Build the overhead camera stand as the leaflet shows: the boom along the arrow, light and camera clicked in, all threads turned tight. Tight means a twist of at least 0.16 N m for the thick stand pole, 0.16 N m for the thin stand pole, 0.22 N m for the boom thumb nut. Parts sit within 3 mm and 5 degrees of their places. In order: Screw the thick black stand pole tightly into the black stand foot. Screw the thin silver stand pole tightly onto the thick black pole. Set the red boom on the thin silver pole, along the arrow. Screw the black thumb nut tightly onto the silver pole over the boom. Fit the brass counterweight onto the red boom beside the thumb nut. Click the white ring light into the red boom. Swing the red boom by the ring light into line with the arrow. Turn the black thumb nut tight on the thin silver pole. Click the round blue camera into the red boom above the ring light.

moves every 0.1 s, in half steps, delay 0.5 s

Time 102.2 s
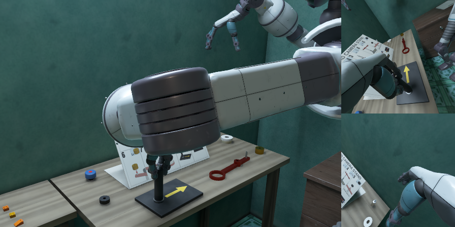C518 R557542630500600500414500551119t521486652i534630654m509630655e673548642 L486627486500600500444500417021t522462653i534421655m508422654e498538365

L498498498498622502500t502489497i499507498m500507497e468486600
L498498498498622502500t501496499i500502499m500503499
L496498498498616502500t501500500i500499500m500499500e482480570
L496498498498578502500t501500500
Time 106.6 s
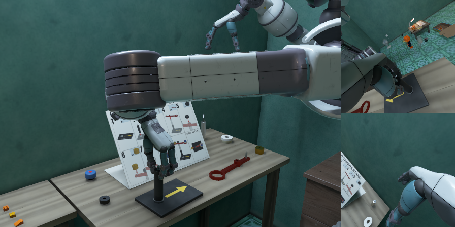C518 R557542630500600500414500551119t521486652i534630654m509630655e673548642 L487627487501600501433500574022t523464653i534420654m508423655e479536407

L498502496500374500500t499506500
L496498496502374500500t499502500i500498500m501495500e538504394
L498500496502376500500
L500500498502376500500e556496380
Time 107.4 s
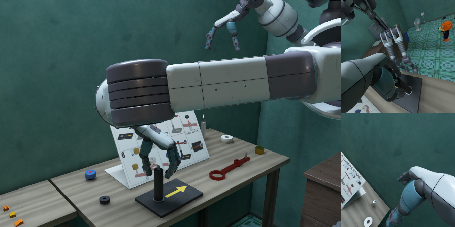C518 R557542629500600500414500551119t521486652i534630654m509630655e673548642 L487627487499600499400499498040t522473653i534412654m509412654e485538390

L500498500504422502500t500496500i500504500m500505500
L502498502504432502500t500496500i500504500m500505500
L502500502502446500500t500501500i500504500m500501500
L502498502502470500500i500504501m500499500
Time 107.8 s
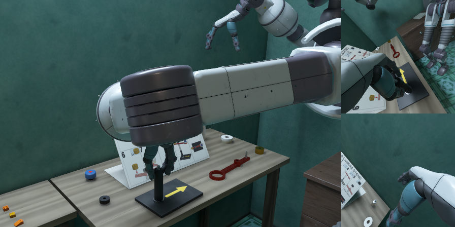C518 R557542629500600500414500551119t521486652i534630654m509630655e673548642 L487627486500600498435499424034t521469653i534414654m509415654e496538369

L502500500502498502500i500504500e502494498
L500500500502528502500i500505500
L498502500500552500500t500497499i500502499m500501499
L498502500500570500500t501492499i499504499m500504499
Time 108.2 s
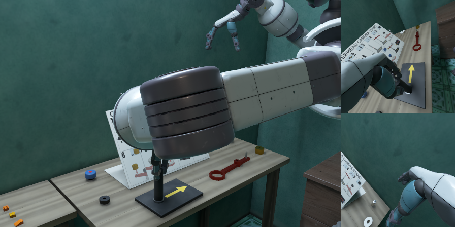C518 R557542629500600500414500551119t521486652i534630654m509630655e673548642 L487627486500600499486499401025t521465654i533419654m509420655e504536358

L498502500500582500500t501488497i499506498m500506498
L498500500500592498500t501484496i499509498m499507498e452506568
L498500500498602498500t500484495i499509497m499508497
L498500502498614498500e438502604
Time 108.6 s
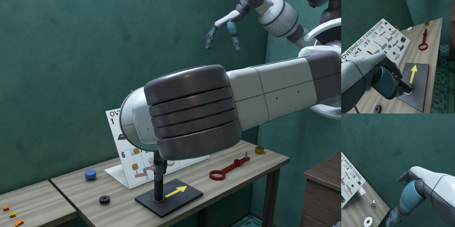C518 R557542629500600500414500551119t521486652i534630654m509630655e673548642 L487627486500600500491500400025t521466654i534422655m509419655e505535357

L500500502498620500500i498509497
L500500502498624500500e444496620
L500500502496624500500
L500498504496624500500e458486616
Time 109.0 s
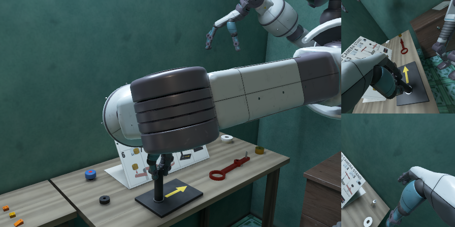C518 R557542629500600500414500551119t521486652i534630654m509630655e673548642 L487627486499600501440500420021t522463653i534423655m509421654e498537366

L500498504496624502500t500490498i499505499m500504499
L500498502498624502500t500498500i500501500m500501500e476484588
L502498502496610502500t500501500i500499500m500499500
L502498502496568502500
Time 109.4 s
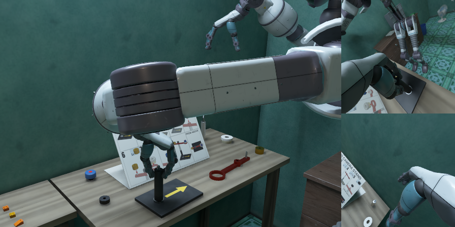C518 R557542629500600500414500551119t521486652i534630654m509630655e673548642 L487628486500600502401500489021t522463653i534424654m508421654e486538386

L500500502498512502500t499500500m500499500
L500500498498446502500t499500500i500500499m500498500e504502480
L500500498500400500500t499503500i500497500m500496500
L498500498500380500500t500508500i500490500m500493500e520512424
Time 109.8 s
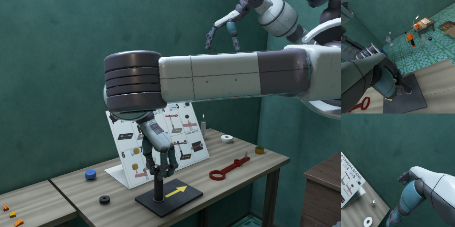C518 R557542630500600500414500551119t521486652i534630654m509630655e673548642 L487628486501600502428499569022t522464653i534423655m508421654e480536406

L500502498500376500500i499489500m500494500
L500500498502376500500t500504500i500494500e536508396
L502500498502376500500i500499500
L500500498502376500500t500499500e552502384
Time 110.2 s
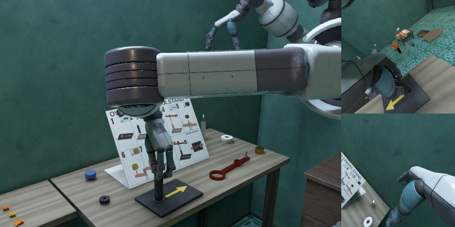C518 R557542630500600500414500551119t521486652i534630654m509630655e673548642 L487627487500600500438500578025t522466653i534421655m508420654e479535409

L500502498502378500500t500495500i500503500m501502500
L500500498504384500500t500494500i500506500m501505500e562490390
L502498498504394500500t500495500
L502498500504408502500t500495500i500506500m500505500
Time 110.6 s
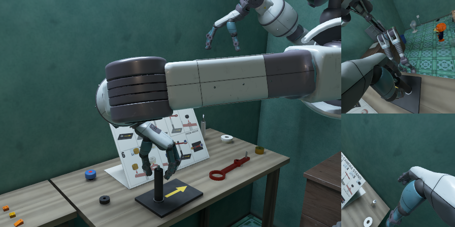C518 R557542629500600500414500551119t521486652i534630654m509630655e673548642 L487628487499600499400499505041t521473653i533411655m508413654e484538392

L502498500504420502500t500496500i500506500m500505500
L502500500504428502500t500496500i500506500m500505500
L502498500504438500500t500501500i500506500m500505500e528492466
L502498502504462500500t500497499i500502499m500502499
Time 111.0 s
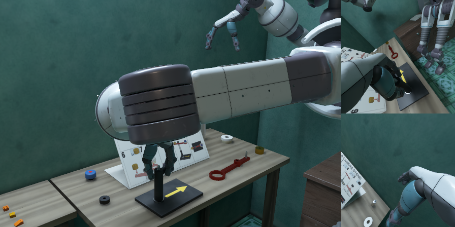C518 R557542629500600500414500551119t521486652i534630654m509630655e673548642 L487628486500600498431498428035t522469653i534414655m509415654e495537371

L502500500502486502500t501490497i499503498m499504498
Lt502483496i499505498m499506497
L500500500t502483495i499506498m499507497
L500498500500504500500t503481495i499508498m500508497
